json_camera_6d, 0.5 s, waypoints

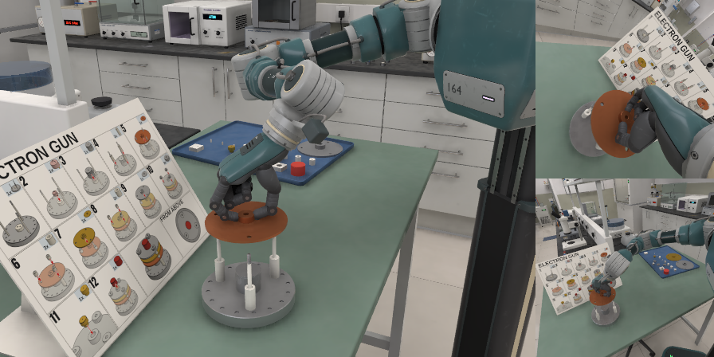R -33 66 791, 1 91 40, -99 7 -13, 10, tips 17 29 107, 17 64 108, 6 45 63, -10 43 56, -22 42 51. Base. Camera 523, -1 -91 -41
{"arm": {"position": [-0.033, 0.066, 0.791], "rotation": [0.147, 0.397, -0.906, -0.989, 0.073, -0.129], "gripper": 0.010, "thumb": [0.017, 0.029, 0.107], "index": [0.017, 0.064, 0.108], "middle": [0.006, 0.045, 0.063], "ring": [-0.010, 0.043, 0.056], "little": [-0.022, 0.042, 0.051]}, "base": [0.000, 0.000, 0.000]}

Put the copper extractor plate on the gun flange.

{"arm": {"position": [-0.033, 0.076, 0.786], "rotation": [0.147, 0.394, -0.907, -0.989, 0.073, -0.129], "gripper": 0.000, "thumb": [0.019, 0.044, 0.100], "index": [0.020, 0.052, 0.103], "middle": [0.006, 0.044, 0.063], "ring": [-0.011, 0.042, 0.056], "little": [-0.021, 0.041, 0.051]}, "base": [0.000, 0.000, 0.001]}
